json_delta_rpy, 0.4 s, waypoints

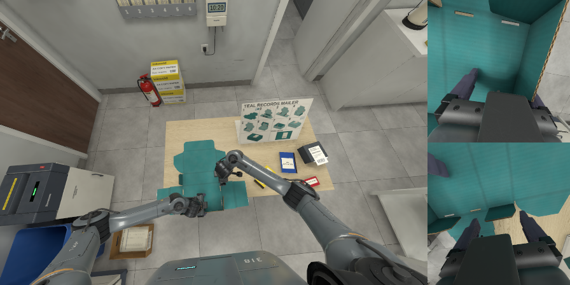R 330 -63 869, -1 0 -100, 100 -3 -1, 89. L 184 59 816, 2 -21 -98, -100 2 -2, 90. Base. Camera 215 -5 1745, 36 -3 -93, -9 -100 0

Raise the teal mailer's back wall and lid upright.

{"right": {"position": {"x": -9.4, "y": 6.1, "z": -26.5}, "rotation": {"roll": -0.1, "pitch": -0.4, "yaw": 7.4}}, "left": {"position": {"x": 1.2, "y": 2.0, "z": -7.1}, "rotation": {"roll": 0.1, "pitch": 1.1, "yaw": -0.1}}, "base": {"forward": 0.1, "left": 0.0, "turn_left": 0.0}}
